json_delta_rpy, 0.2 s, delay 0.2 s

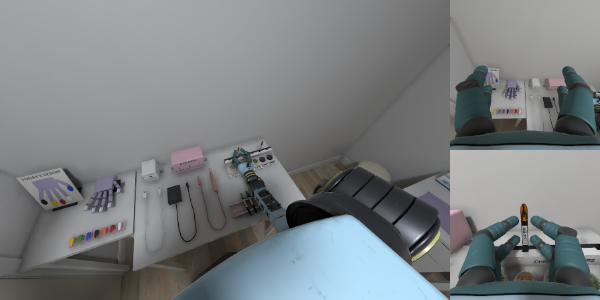R 516 -386 887, 97 -24 0, -24 -97 -2, 18, tips 19 -17 131, 19 17 131, -19 16 131, -19 -16 131. L 437 317 1331, 88 -31 -37, -27 -95 14, 112, tips 19 66 131, 19 -66 131, -19 -66 131, -19 66 131. Base. Head -33 50. Camera 117 -41 1535, 54 -35 -76, -54 -84 0

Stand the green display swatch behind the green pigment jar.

{"right": {"position": {"x": -33.6, "y": 14.4, "z": -2.1}, "rotation": {"roll": 2.9, "pitch": 8.7, "yaw": 3.1}}}
